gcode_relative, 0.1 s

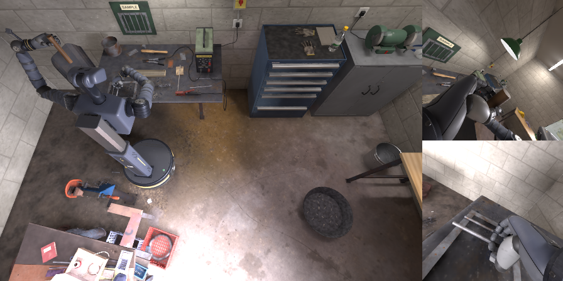R 471 215 828, -25 13 -96, -14 97 17, 0, tips 18 35 106, 19 53 108, 7 45 65, -10 42 59, -22 41 53. L 332 313 1420, -28 -96 0, -96 29 0, 21, tips 16 -28 124, 21 -64 125, 5 -65 125, -12 -64 122, -27 -61 109. Base. Camera -596 -772 2280, 41 6 -91, 12 -99 -1

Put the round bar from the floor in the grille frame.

T1 G91 G1 X0.0 Y0.0 Z-1.4
T2 G91 G1 X0.0 Y0.0 Z0.0 A0.0 B0.0 C0.0 S6.4
